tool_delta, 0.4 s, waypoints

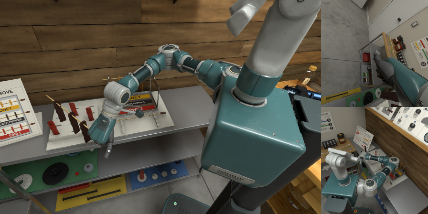R -183 574 396, -18 98 11, -33 5 -94, 0, tips 54 100 78, 23 47 56, 5 45 53, -12 42 47, -29 43 47. Base. Camera 760, 4 67 74, 100 -7 0

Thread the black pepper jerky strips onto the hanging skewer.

R561379503497499467500t501499500i500502499m500502499r500502501l500501500 B500500500
